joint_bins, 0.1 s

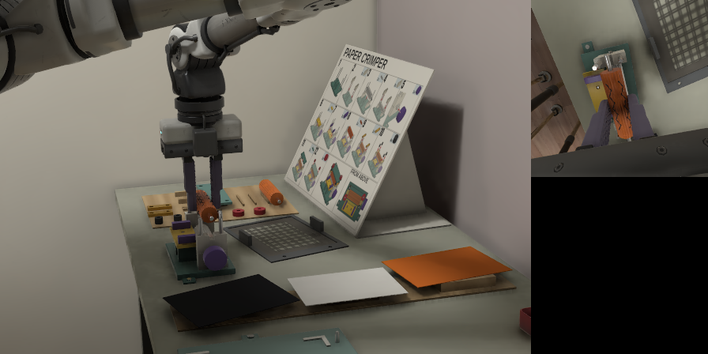R joints 14 103 -105 131 -89 70 19, 473 272 815, 0 1 -100, 99 11 0, 23. Torso joints 604. Base. Camera 429 -958 1191, 10 96 -27, 99 -12 -3

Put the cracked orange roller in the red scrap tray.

135 131 133 129 133 130 122 46 128 128 128 128
